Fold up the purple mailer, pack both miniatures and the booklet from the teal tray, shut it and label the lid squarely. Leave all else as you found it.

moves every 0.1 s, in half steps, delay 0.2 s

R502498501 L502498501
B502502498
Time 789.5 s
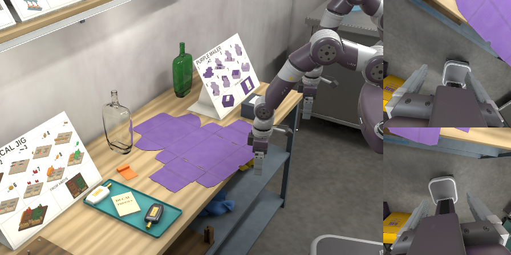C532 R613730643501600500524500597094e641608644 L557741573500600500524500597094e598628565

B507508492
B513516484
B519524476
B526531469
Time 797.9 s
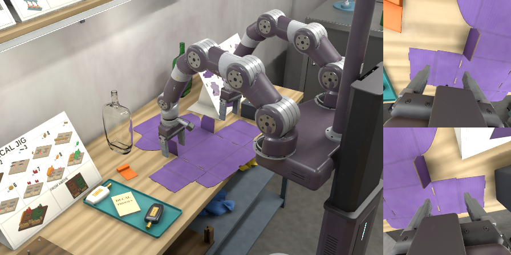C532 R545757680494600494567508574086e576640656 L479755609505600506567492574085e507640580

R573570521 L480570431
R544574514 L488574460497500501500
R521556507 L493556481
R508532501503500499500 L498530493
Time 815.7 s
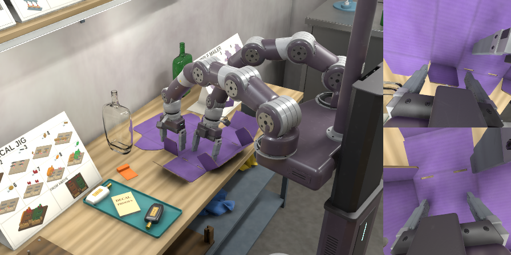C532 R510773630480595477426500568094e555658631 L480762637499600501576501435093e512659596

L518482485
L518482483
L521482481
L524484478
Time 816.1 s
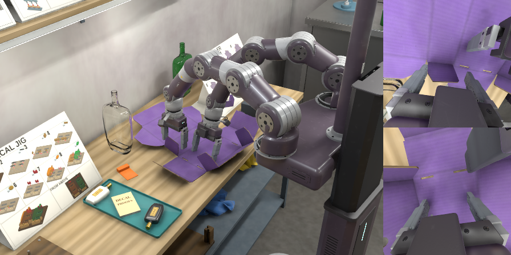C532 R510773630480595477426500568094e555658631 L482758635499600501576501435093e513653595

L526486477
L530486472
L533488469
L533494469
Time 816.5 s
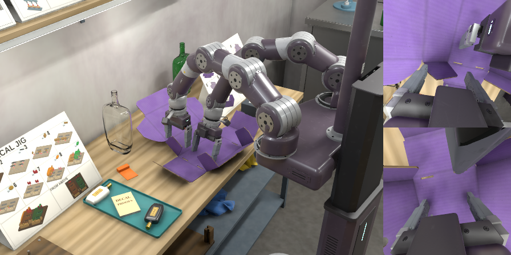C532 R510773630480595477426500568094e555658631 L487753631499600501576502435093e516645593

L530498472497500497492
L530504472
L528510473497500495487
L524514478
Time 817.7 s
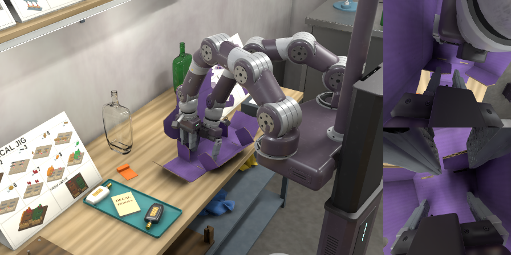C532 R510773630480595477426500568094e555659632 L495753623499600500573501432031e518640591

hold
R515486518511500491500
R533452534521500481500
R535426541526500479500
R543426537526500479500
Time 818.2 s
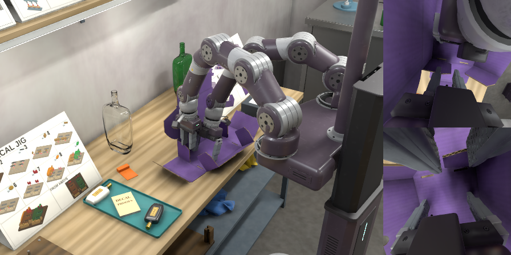C532 R513771632484597482426500568094e555652631 L495753623499600500573501432031e519639591

R557444527518498483500
R574462518510496489500
R584474512507496492500
R587478511506496494500
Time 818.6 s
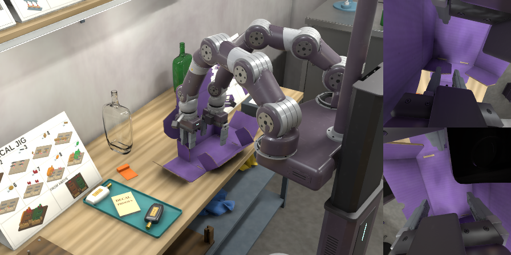C532 R526756639497600497425499567094e559637630 L495753623499600500573501432031e518639591

R578486519
R564492529501498496500
R552498540
R540502546
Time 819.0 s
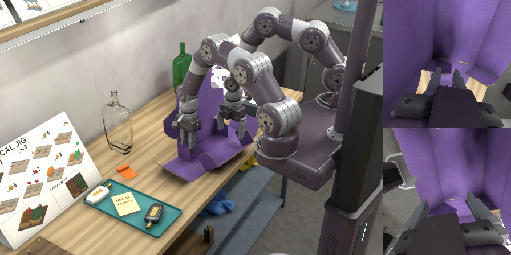C532 R541752642499600500424499565094e566630633 L495753623499600500573501432031e518639591

R512508542
R486512531501500498494
R475506526
R471504526502500501488
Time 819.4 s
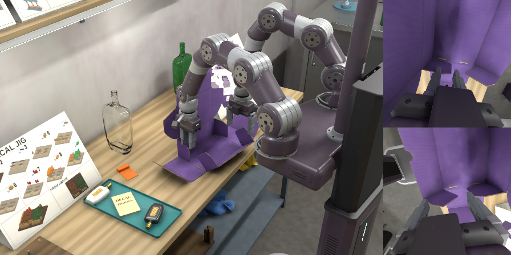C532 R547753650500600500424500565094e569631638 L495753623499600500573501432031e518639591

R471508526
R471512526503500503491
R471518526
R473520525501502503496
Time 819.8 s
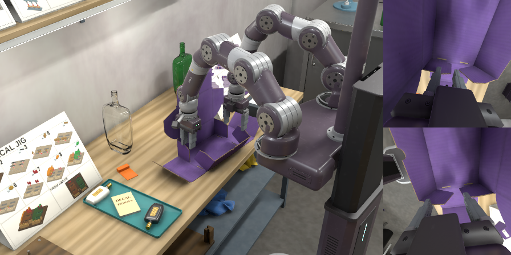C532 R542753655501600499424501565070e567633640 L495753623499600500573501432031e518640591

R481520519500504500500
R487518513501506503500
R494518506501506503500
R494522504
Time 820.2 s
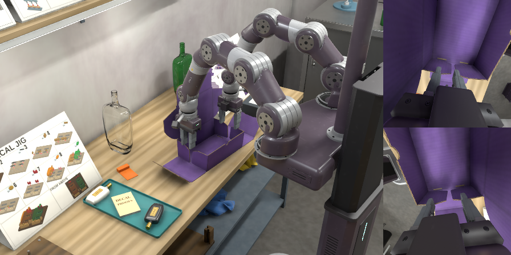C532 R537755659500600500425500566065e566636642 L495753623499600500573501432031e518640591

hold
hold
L499520502
hold
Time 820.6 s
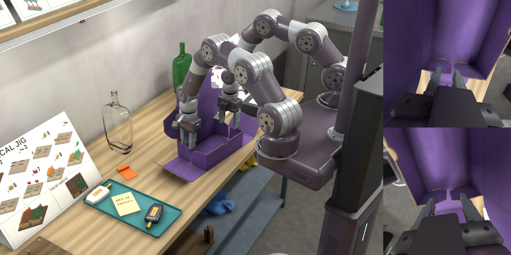C532 R537755659500600501426500568064e566637642 L495753623499600501573501432031e518640591

hold
R495520503
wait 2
L503514505
L506504508
L504486508
L496470499499498497497
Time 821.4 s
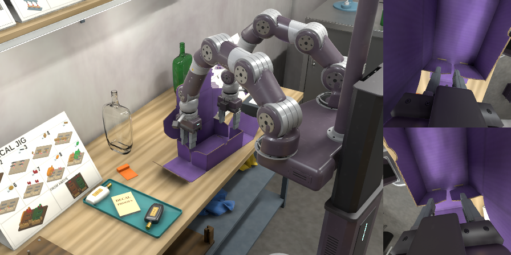C532 R537755660500600501426500568064e566636642 L496753623499600500574501432032e519640592

L485468476501490498500
L470478457501476498490
L463490446499446497500
R500520500 L460498443499420496491
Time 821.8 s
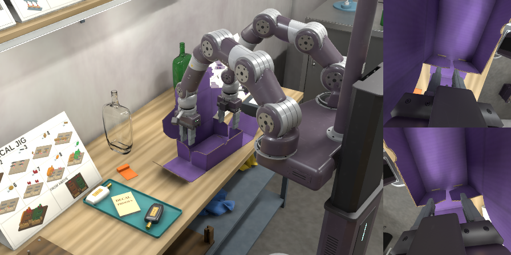C532 R537755660499600501426499568065e566636642 L492747618500600501579500439021e518634587

L458500442499408496500
L460502443499408497495
L460502443499408497500
L456504442499408497495
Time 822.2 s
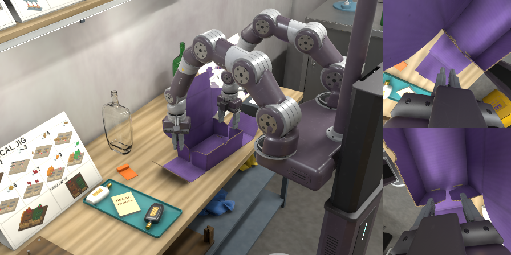C532 R537755660499600501427499568065e566636642 L484747605503600502600497500003e511633579

L449518437499412497500
L447534437499420497500
L458554453499442497500
L474570475500468500500
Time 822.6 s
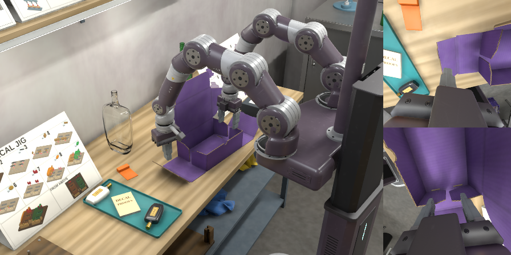C532 R537755660499600502427498568065e566636642 L472752590504600504575495566000e503636570

L490580491500486500500
L498576499
L501550504
L501518504499502502500
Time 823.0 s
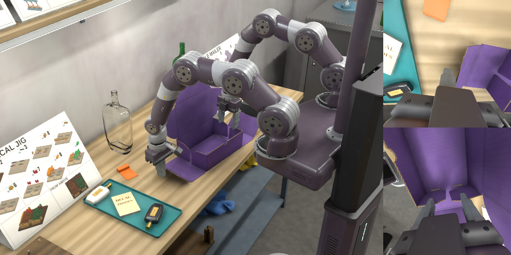C532 R537755660499600502427498568065e566636642 L469768588505600504567494574000e496649569

hold
hold
hold
hold
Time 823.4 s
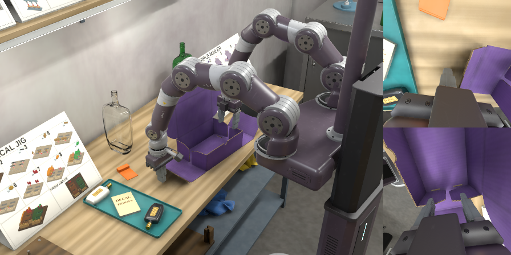C532 R537755660499600502427498568065e566636642 L469769588504600504568495573000e496651570

L499500504
L498500506
hold
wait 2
L507496511
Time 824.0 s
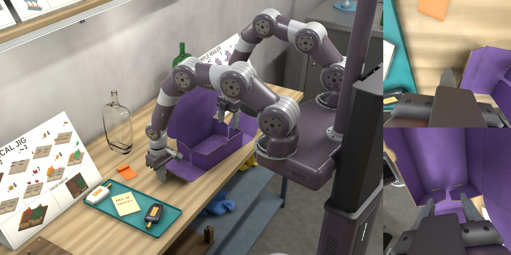C532 R537755660499600502427498568065e566636642 L469769588504600504568495573000e496651570

L515488519500500500525
L521484526
L524484529500500500532
L520478523
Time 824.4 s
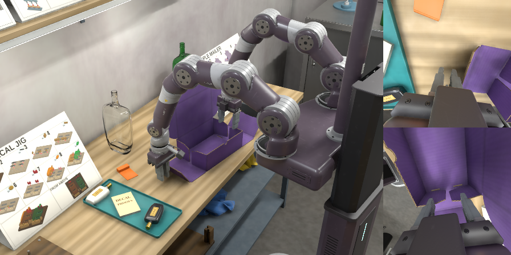C532 R537755660499600502427498568065e566636642 L472766592503600504568495573025e498649572

L515470518498500499519
L516458522
L522452528
L528454536
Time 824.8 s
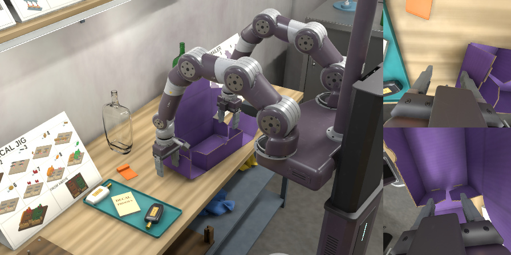C532 R537755660499600502427498568065e566636642 L476760596503600504568495573069e503642575

L535460543
L541468549
L544474554
L547482557
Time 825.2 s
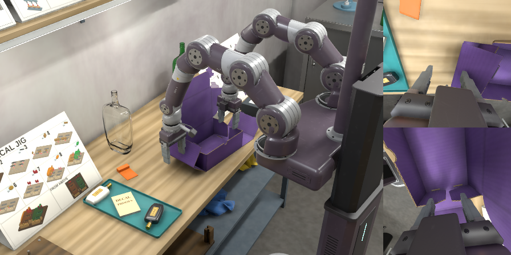C532 R537755660499600501427499568065e566636642 L484751604503600503568496573069e510635579

L547492555502500501500
L546506553504500506500
L539520548509500511500
L523536535513500519500
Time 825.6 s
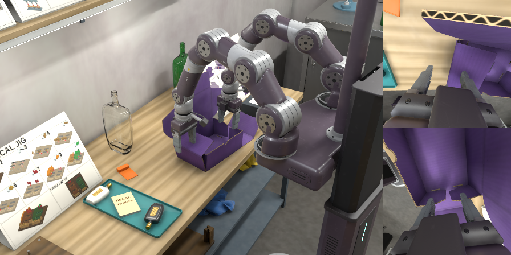C532 R537755660499600501427499568065e566636642 L495749616500600505568496574070e518633585

L505544518515500524500
L497542510516500522500
L497538510515500518500
L496534505513500517500
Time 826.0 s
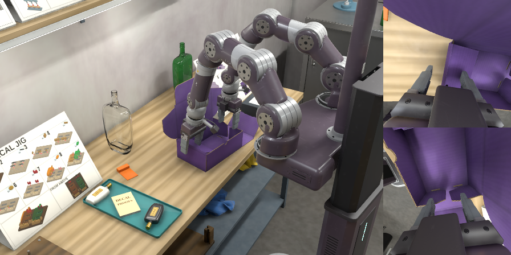C532 R537755660499600501427499568065e566636642 L497757621485598515568499574070e523638588

L496534501512500516500
L496534501510500514500
L496530501
L498526499501500503460
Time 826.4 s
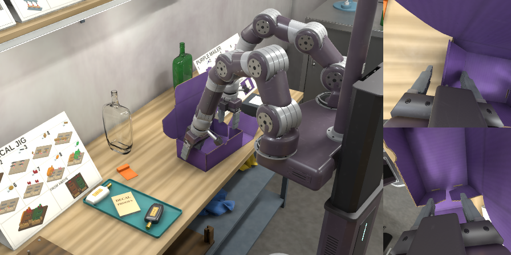C532 R537755660499600501426499568065e566636642 L497764621474593524568500574070e532652577

L497522501
L497516501
hold
hold
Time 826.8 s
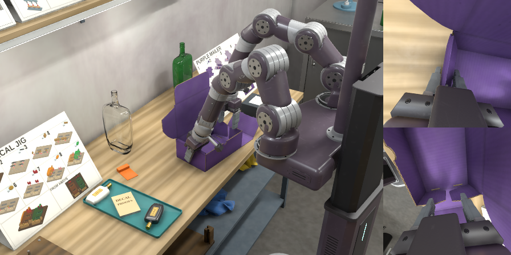C532 R536755660499600501426499568065e566636642 L497768622473593525568500574030e533657576

L497504497
L497504497499500502470
hold
hold
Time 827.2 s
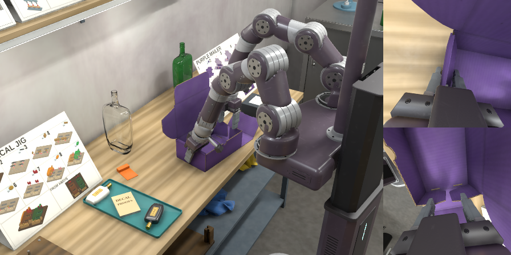C532 R536755660499600501426498568065e566636642 L497768622472593526568500574029e534657576

L499502504498502499500
L499504504498502499496
L499510504
L501520504
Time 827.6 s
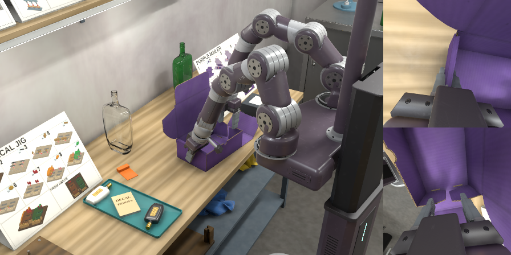C532 R536755660499600502426498568065e566636642 L496768621472593526567500574013e533657575

L499528502
L501532503
L501534503
hold
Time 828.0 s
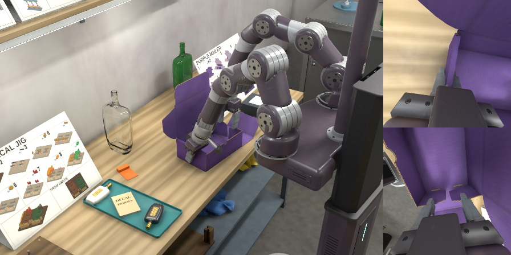C532 R536755660499600502426498568065e566637642 L496769621472593525567500574014e533659576

L501530504502502501507
hold
hold
hold
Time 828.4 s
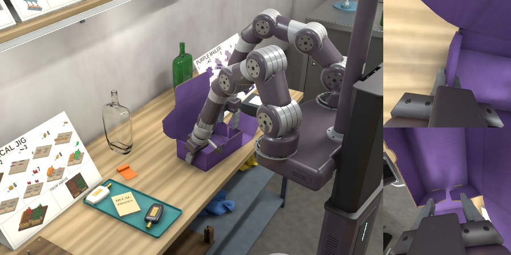C532 R536755660499600501426499568065e566637642 L496770621473593524567500574014e532658577

hold
L500526506503502503510
L500526506503502503503
R501516498 L499520504
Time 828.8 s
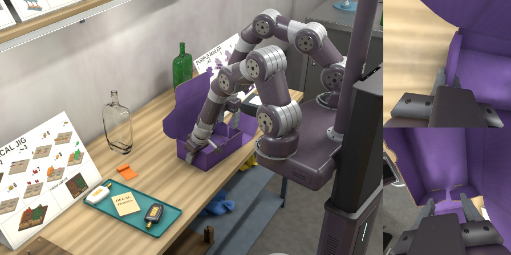C532 R536755660499600501426499568064e566637642 L496770621474593525568500574024e532658577

R498510493 L497514503
R496496492 L497510501499500504483
R501476496 L497510503
R513464511500506500495
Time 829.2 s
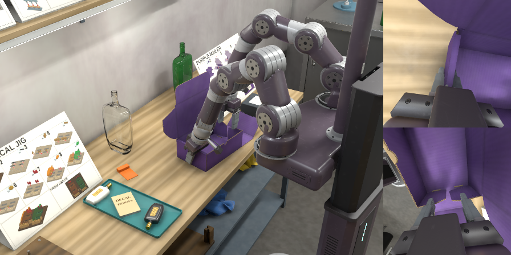C532 R536754659500600501426500568066e566636641 L496770621474594524568500573013e532657577

R533470527498516499500
R543484541497538501478
R547494549497568501500
R546498553496586499482
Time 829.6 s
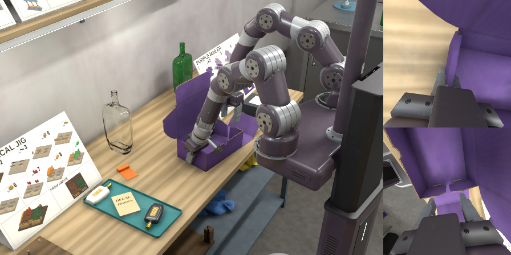C532 R543748666499600499443500582042e571631644 L497770621474594524568501573013e532658577

R544498554496592499500
R544500554496592499484
R546502555496592499500
R549510558498590499495
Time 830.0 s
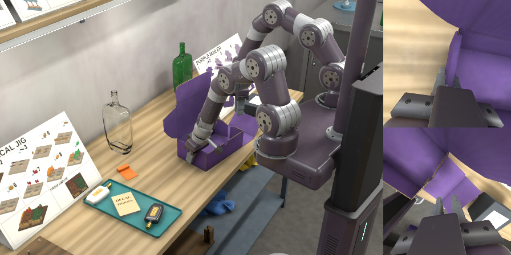C532 R551748676499600497500503600005e578631652 L497770621474593524568500573013e532658577

R555522564498586499500
R549540558498570499500
R534560538498544499500
R517574518500522500500
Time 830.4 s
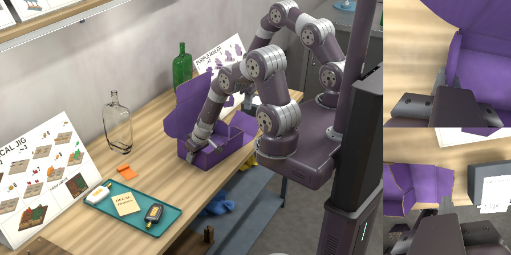C532 R562753689497600496559505580000e585636662 L497770621474593524568500573013e533658577

R504582506
R499564497
R497530495
hold
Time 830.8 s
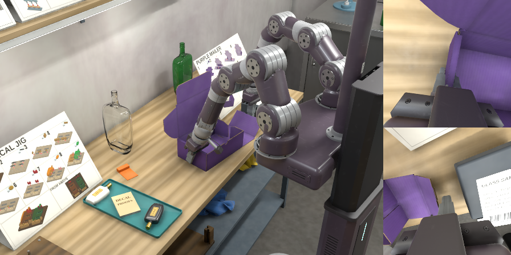C532 R565769692497600495568506573000e584649668 L497770621473593524568500573013e533658577

R499500497
hold
R500498494
R499494485502502501500
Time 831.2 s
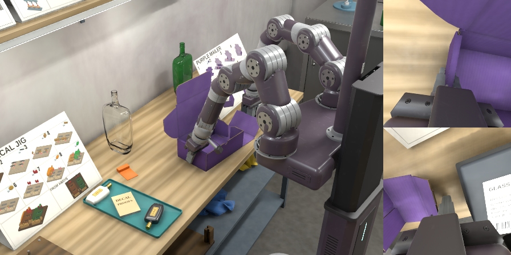C532 R564770692496600496567505574000e584650668 L497770621473593524568500573013e533658577

R493488477502504501525
R482484471
R478478472498500499540
R481472479
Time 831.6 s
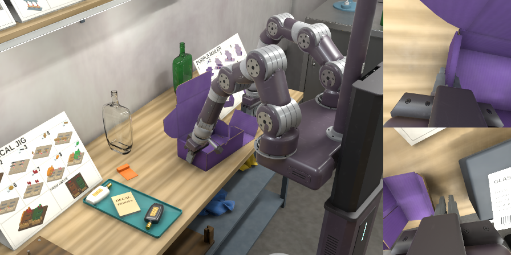C532 R563768687496600497568505573025e582647665 L497770621473593524568500573013e533658577

R482464484500500500521
R480454479
R472450470
R464454461
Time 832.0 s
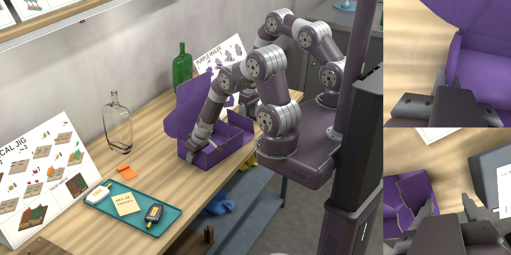C532 R559760683496600497568505573070e581640660 L497770621473593524568500573013e533658577

R458462455
R455472452
R451480449
R449486448
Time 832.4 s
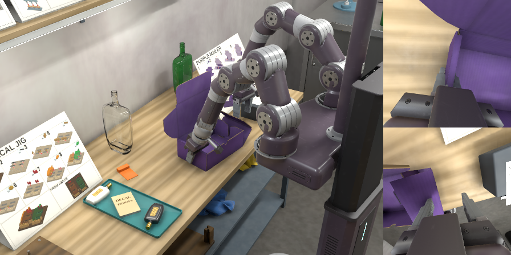C532 R549751673497600497568505573070e577633652 L497770621474593524568500573013e533658577

R449496448503500503500
R453510449508502507500
R464528463515502511500
R478542484522500516500
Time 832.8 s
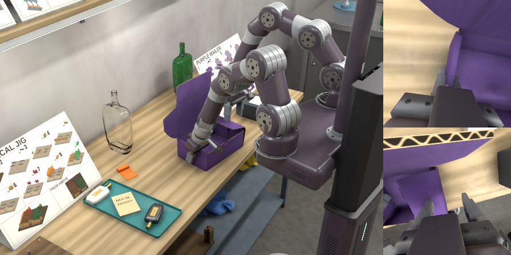C532 R539751663494600501569503573071e570632644 L497770621474593524568500573013e533658577

R486544498524500518500
R491538503519500519500
R496534505517500518500
R498534506516500516500
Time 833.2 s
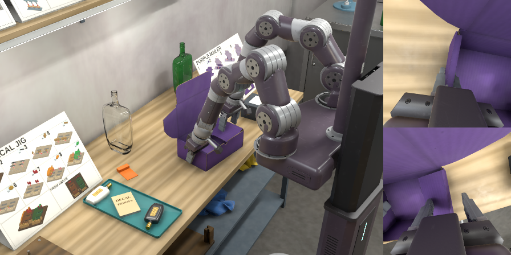C532 R536759661482597516569500573071e571640637 L497770621474593524568500573013e532658577

R499534504515500513500
R501530504510500507500
R503524503505500504460
R501520503e502520501
